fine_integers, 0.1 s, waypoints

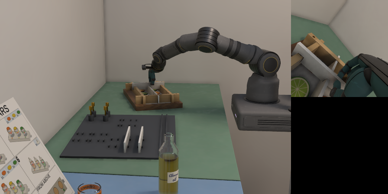R 559 -288 902, 9 -12 -99, 26 -95 14, 0, tips 15 31 90, 16 45 92, 6 37 54. Base. Camera 368 1724 1370, 11 -96 -25, -99 -11 -1
55858,-28831,90218,29791,4119,1144,0,1482,3081,9028,1627,4533,9198,566,3731,5402,0,0,0

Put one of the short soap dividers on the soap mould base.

55858,-28831,89418,30581,4198,937,0,1549,3508,8859,1689,4038,8921,568,3740,5404,26,0,1
